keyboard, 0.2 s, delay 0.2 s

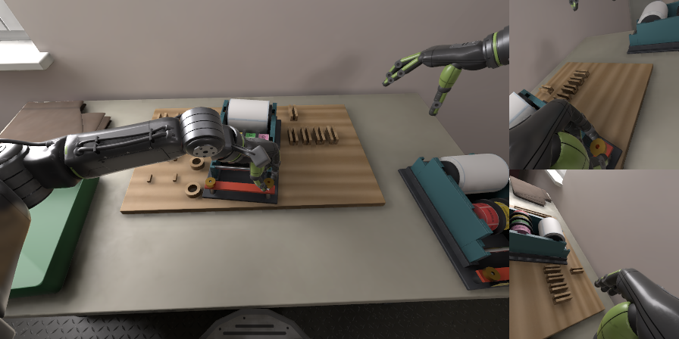R 351 326 471, -19 98 6, -68 -18 71, 96, tips 15 -12 123, 21 106 124, 4 107 126, -12 107 121, -28 104 102. L 32 454 326, 20 97 -17, -64 0 -77, 11, tips 15 -28 125, 15 -63 125, 7 -44 66, -10 -41 59, -22 -41 53. Base. Head 0 52. Camera 546, 0 78 62, 100 0 0

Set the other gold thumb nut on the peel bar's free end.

L> d1 f3 i1 x11
